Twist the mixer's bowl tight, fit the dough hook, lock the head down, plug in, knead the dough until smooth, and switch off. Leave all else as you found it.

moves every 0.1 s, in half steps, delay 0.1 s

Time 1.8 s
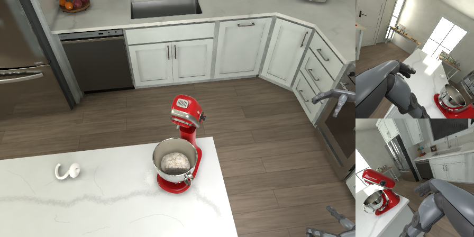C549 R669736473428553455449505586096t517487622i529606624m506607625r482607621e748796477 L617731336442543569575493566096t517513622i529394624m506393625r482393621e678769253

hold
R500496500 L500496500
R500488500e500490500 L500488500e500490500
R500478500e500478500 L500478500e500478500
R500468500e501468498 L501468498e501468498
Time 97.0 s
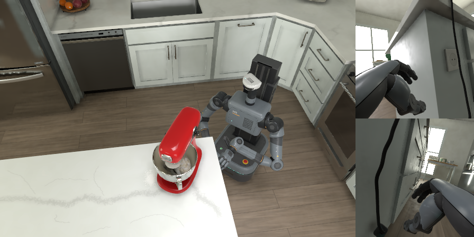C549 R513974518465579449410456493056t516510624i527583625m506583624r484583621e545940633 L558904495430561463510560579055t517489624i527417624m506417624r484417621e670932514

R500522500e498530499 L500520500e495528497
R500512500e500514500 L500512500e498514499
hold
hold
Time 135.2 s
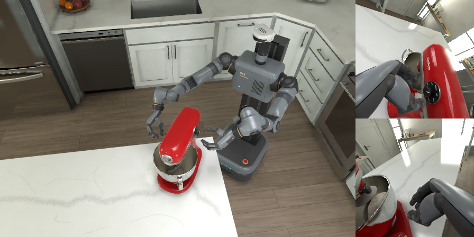C549 R469793476542568440411518459012t517533624i525561625m506561625r486561621e511799585 L530761449422531555536450579042t517483623i526424625m506424624r485424621e623794495

hold
hold
hold
hold
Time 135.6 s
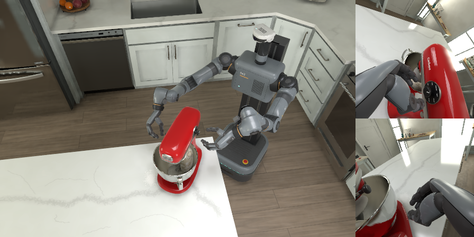C549 R469793476542568440411518459012t517533624i525561625m506561625r486561621e511799585 L530761449422531555536450579042t517483623i526424625m506424624r485424621e623794495

hold
hold
hold
hold
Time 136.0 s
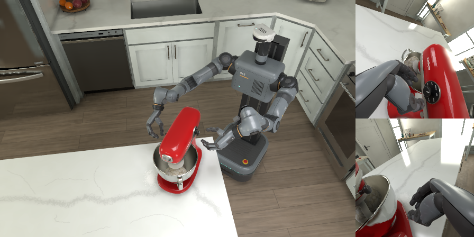C549 R469793476542568440411518459012t517533624i525561625m506561625r486561621e511799585 L530761449422531555536450579042t517483623i526424625m506424624r485424621e623794495

hold
hold
hold
hold
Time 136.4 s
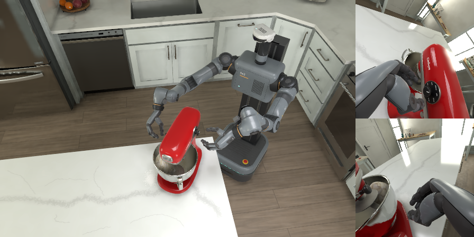C549 R469793476542568440411518459012t517533624i525561625m506561625r486561621e511799585 L530761449422531555536450579042t517483623i526424625m506424624r485424621e623794495

hold
hold
hold
hold
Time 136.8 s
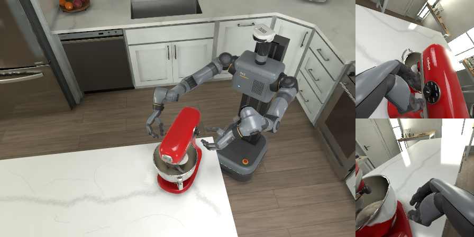C549 R469793476542568440411518459012t517533624i525561625m506561625r486561621e511799585 L530761449422531555536450579042t517483623i526424625m506424624r485424621e623794495

hold
hold
hold
hold
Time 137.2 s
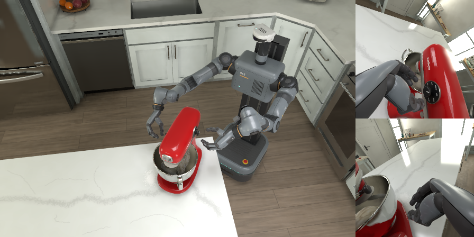C549 R469793476542568440411518459012t517533624i525561625m506561625r486561621e511799585 L530761449422531555536450579042t517483623i526424625m506424624r485424621e623794495

hold
hold
hold
hold
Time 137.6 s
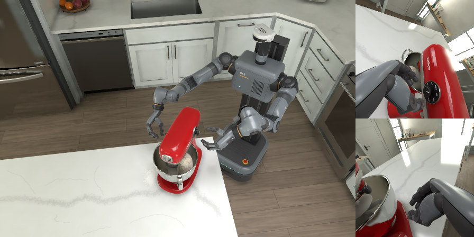C549 R469793476542568440411518459012t517533624i525561625m506561625r486561621e511799585 L530761449422531555536450579042t517483623i526424625m506424624r485424621e623794495

hold
hold
hold
hold
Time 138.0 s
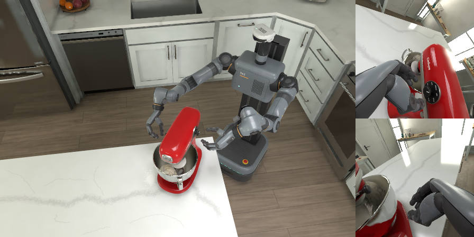C549 R469793476542568440411518459012t517533624i525561625m506561625r486561621e511799585 L530761449422531555536450579042t517483623i526424625m506424624r485424621e623794495

hold
hold
hold
hold
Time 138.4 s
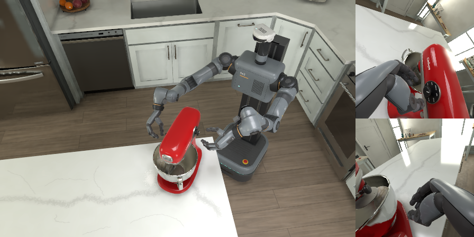C549 R469793476542568440411518459012t517533624i525561625m506561625r486561621e511799585 L530761449422531555536450579042t517483623i526424625m506424624r485424621e623794495

hold
hold
hold
hold
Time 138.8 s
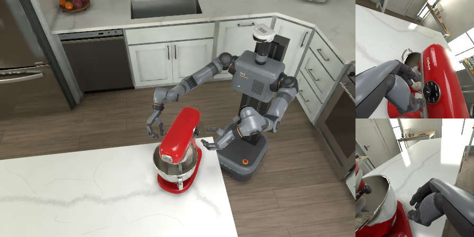C549 R469793476542568440411518459012t517533624i525561625m506561625r486561621e511799585 L530761449422531555536450579042t517483623i526424625m506424624r485424621e623794495

hold
hold
hold
hold
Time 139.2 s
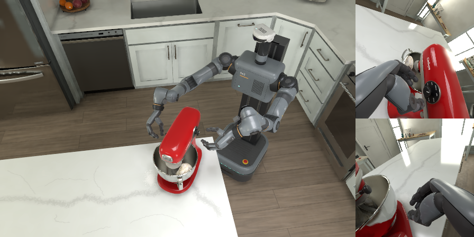C549 R469793476542568440411518459012t517533624i525561625m506561625r486561621e511799585 L530761449422531555536450579042t517483623i526424625m506424624r485424621e623794495

hold
hold
hold
hold
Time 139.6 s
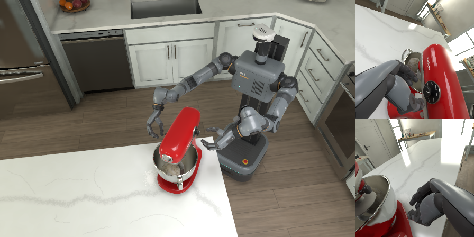C549 R469793476542568440411518459012t517533624i525561625m506561625r486561621e511799585 L530761449422531555536450579042t517483623i526424625m506424624r485424621e623794495

hold
hold
hold
hold
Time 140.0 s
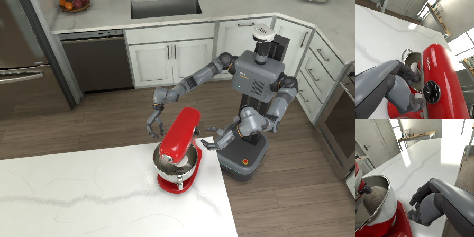C549 R469793476542568440411518459012t517533624i525561625m506561625r486561621e511799585 L530761449422531555536450579042t517483623i526424625m506424624r485424621e623794495

hold
hold
hold
hold
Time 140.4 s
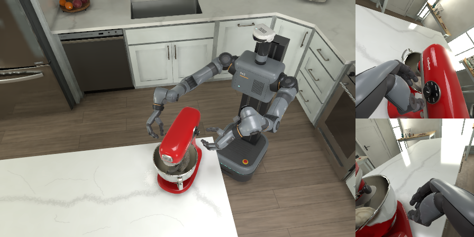C549 R469793476542568440411518459012t517533624i525561625m506561625r486561621e511799585 L530761449422531555536450579042t517483623i526424625m506424624r485424621e623794495

hold
hold
hold
hold
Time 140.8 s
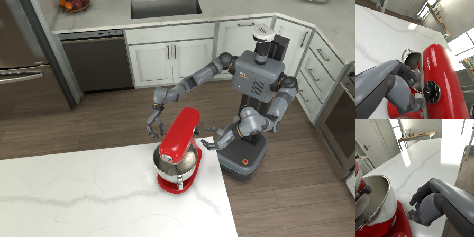C549 R469793476542568440411518459012t517533624i525561625m506561625r486561621e511799585 L530761449422531555536450579042t517483623i526424625m506424624r485424621e623794495

hold
hold
hold
hold
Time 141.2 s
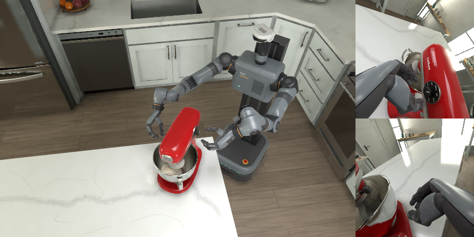C549 R469793476542568440411518459012t517533624i525561625m506561625r486561621e511799585 L530761449422531555536450579042t517483623i526424625m506424624r485424621e623794495

hold
hold
hold
hold
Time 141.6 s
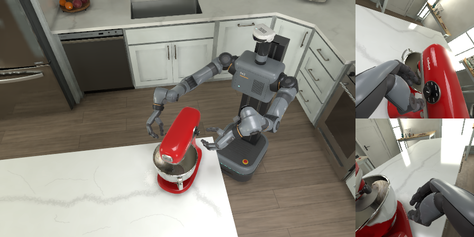C549 R469793476542568440411518459012t517533624i525561625m506561625r486561621e511799585 L530761449422531555536450579042t517483623i526424625m506424624r485424621e623794495

hold
hold
hold
hold
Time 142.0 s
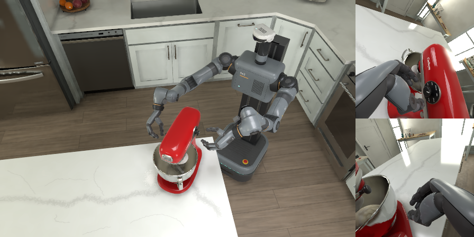C549 R469793476542568440411518459012t517533624i525561625m506561625r486561621e511799585 L530761449422531555536450579042t517483623i526424625m506424624r485424621e623794495

hold
hold
hold
hold
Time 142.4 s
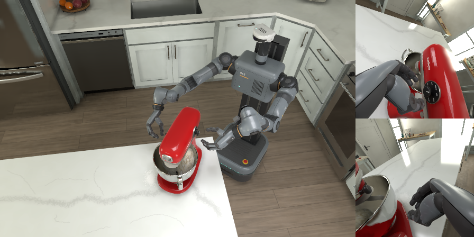C549 R469793476542568440411518459012t517533624i525561625m506561625r486561621e511799585 L530761449422531555536450579042t517483623i526424625m506424624r485424621e623794495

hold
hold
hold
hold
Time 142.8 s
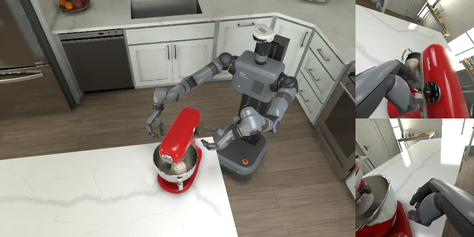C549 R469793476542568440411518459012t517533624i525561625m506561625r486561621e511799585 L530761449422531555536450579042t517483623i526424625m506424624r485424621e623794495

hold
hold
hold
hold
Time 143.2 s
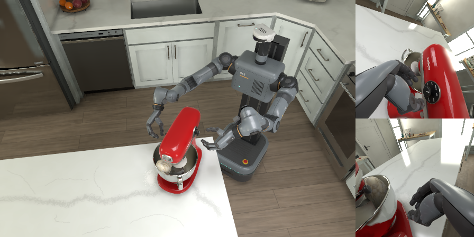C549 R469793476542568440411518459012t517533624i525561625m506561625r486561621e511799585 L530761449422531555536450579042t517483623i526424625m506424624r485424621e623794495

hold
hold
hold
hold
